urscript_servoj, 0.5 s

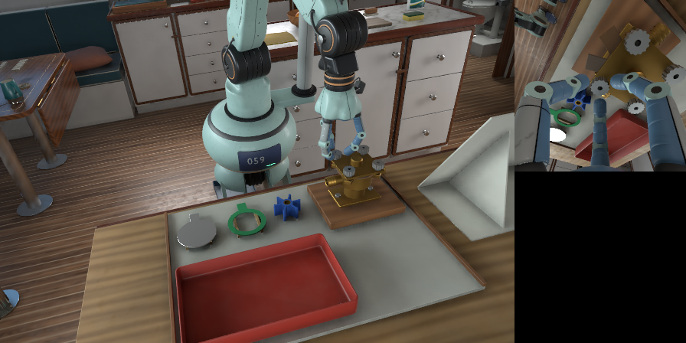R joints -14 9 109 -3 53 10, 409 102 145, 0 0 -100, 100 9 0, 32, tips 0 -24 146, 20 12 146, -21 12 147. Torso joints 248. Base. Camera 1074 -208 593, -81 15 -56, 24 97 -8
servoj([-0.2433, 0.1655, 1.8989, -0.0438, 0.9230, 0.1733])
rq_move(198)
set_thumb([0.000, -0.024, 0.146])
set_index([0.020, 0.012, 0.146])
set_middle([-0.021, 0.012, 0.147])
set_torso([0.248])
set_base([0.000, 0.000, 0.0000])

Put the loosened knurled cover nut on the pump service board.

servoj([-0.2421, 0.1636, 1.9014, -0.0399, 0.9199, 1.2557])
set_index([0.020, 0.012, 0.147])
set_middle([-0.020, 0.012, 0.147])
